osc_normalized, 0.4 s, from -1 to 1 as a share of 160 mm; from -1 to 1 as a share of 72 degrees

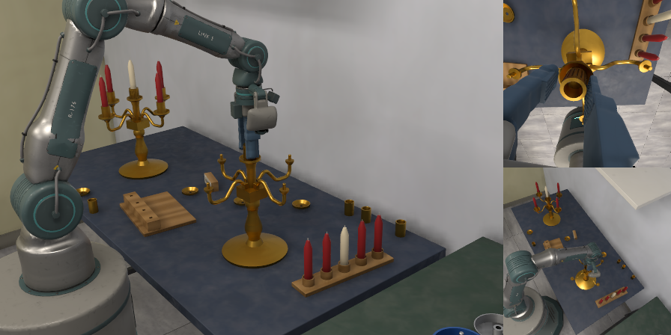R 538 -63 295, 0 0 -100, -38 -92 0, 43. Base. Camera -338 -1149 841, 58 72 -39, 77 -64 -5

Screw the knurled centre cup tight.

[0.002, 0.004, -0.003, -0.002, -0.003, 0.016, 0.94, 0.000, 0.000, 0.000]
